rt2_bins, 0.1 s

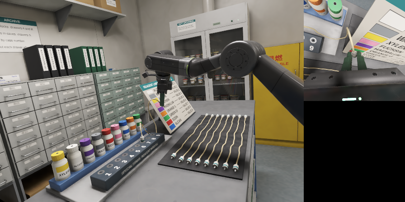R 778 -266 169, 25 -16 -95, 38 -89 25, 13. Base. Camera 331 519 356, 53 -82 -19, -85 -52 -13

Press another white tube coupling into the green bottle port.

0 135 138 131 134 117 121 255 128 128 128
